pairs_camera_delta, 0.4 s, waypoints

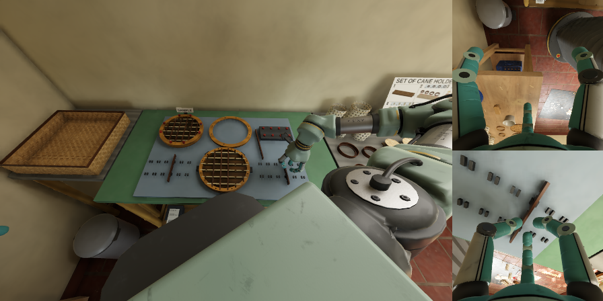R 286 70 686, 0 60 80, 100 2 -1, 21, tips 0 -19 146, 16 9 147, -16 9 146. L -516 190 268, 0 61 80, 86 -40 31, 142, tips 0 82 147, 71 -41 147, -71 -41 147. Base. Head -30 53. Camera 645, 0 -60 -80

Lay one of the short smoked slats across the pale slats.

R: position x=-2 y=+13 z=+16 rotation rx=+0.1 ry=+0.1 rz=+0.0 grip=+1 thumb thumb_x=+0 thumb_y=+1 thumb_z=-1 index index_x=+0 index_y=+0 index_z=+0 middle middle_x=+0 middle_y=+0 middle_z=+0 | L: position x=+0 y=+0 z=-1 rotation rx=+0.1 ry=+0.0 rz=+0.0 | base forward=+0 left=+0 turn_left=+0.0
